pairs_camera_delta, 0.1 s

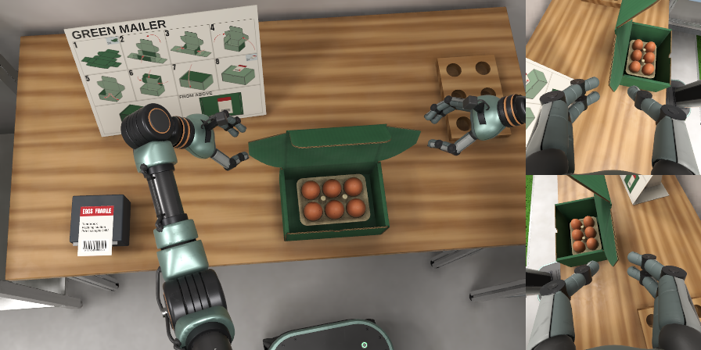R 361 -95 1167, -67 16 72, 9 -95 30, 40, tips 0 -29 145, 12 28 147, -12 28 147. L -50 -67 1158, 66 7 75, 23 93 -29, 40, tips 0 29 146, 12 -28 147, -12 -27 147. Base. Camera 1322, 0 -29 -96

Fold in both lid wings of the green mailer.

R: position x=-9 y=+0 z=+11 rotation rx=-0.6 ry=+0.0 rz=+0.0 grip=-8 thumb thumb_x=+0 thumb_y=+6 thumb_z=+0 index index_x=+0 index_y=-6 index_z=-1 middle middle_x=+0 middle_y=-6 middle_z=-1 | L: position x=+9 y=+1 z=+10 rotation rx=-0.6 ry=-0.1 rz=-0.5 grip=-6 thumb thumb_x=+0 thumb_y=-5 thumb_z=+0 index index_x=+0 index_y=+5 index_z=+0 middle middle_x=+0 middle_y=+5 middle_z=+0 | base forward=+0 left=+0 turn_left=+0.0
